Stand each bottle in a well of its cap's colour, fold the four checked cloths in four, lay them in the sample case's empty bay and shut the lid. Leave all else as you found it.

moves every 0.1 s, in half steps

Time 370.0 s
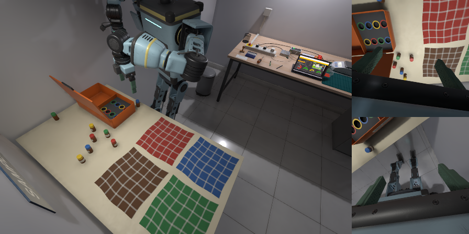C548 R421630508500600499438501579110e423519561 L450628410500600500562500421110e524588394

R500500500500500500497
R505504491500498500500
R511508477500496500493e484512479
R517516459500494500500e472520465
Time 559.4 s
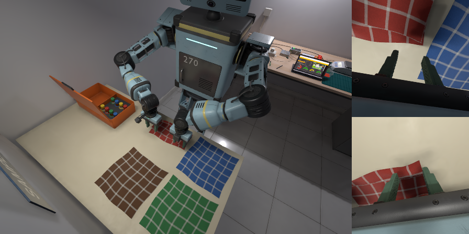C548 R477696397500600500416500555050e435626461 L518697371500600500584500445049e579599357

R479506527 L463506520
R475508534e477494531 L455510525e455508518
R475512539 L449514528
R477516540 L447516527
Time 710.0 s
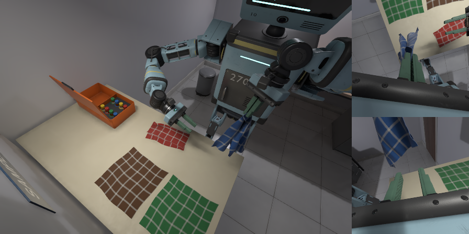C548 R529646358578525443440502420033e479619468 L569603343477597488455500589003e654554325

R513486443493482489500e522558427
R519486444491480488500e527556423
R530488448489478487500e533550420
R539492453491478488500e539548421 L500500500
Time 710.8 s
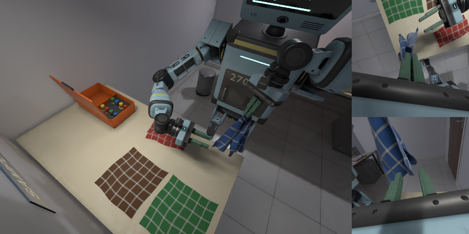C548 R545642339593508464464500407033e492637437 L569603343477597488455500589003e654554325

R545502478
R539504486
R528504491e504500489
R522502494
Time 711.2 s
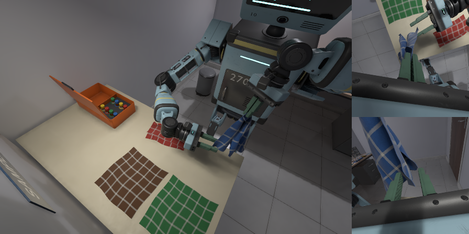C548 R553643336593508464464500407033e495638433 L569603343477597488455500589003e654554324

R511500497
hold
hold
R498500499500500500467
R500500500
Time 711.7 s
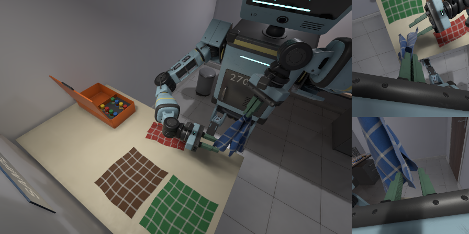C548 R554643336593508464464500407033e495638433 L569603343477597488455500589003e654554324

R500500500
hold
hold
hold
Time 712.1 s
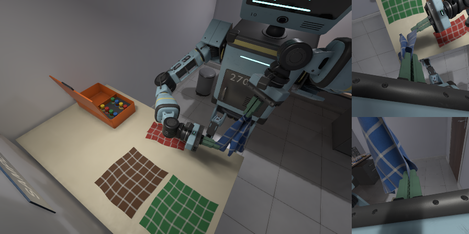C548 R554643336593508464464500407002e495638433 L569603343477597488455500589003e654554324

hold
hold
hold
hold
hold
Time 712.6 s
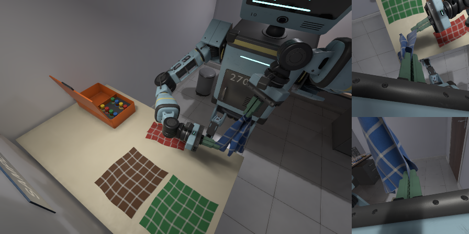C548 R554643336593508464464500407002e495638433 L569603343477597488455500589003e654554324

R496500507502500504500 L503504499500498500500
R491500516504502509500 L505510499501496498500
R487500527507504516500 L508516498502494497500
R482502534510504522500 L512520500502494497500
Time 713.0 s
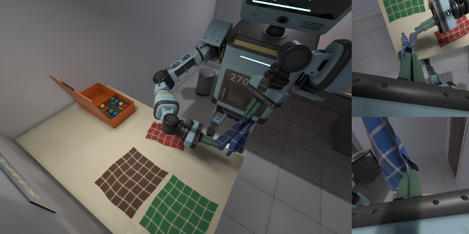C548 R553643338592513463463501407002e492635436 L570604342478597488453500588003e654555324

R481502535511504525500 L513522498502492497500
R481500535511504525500 L514524499502492497500
R481502535511504525500e468448527 L514524499502492497500e505500499
R484502535513504526500 L514524499502490497500
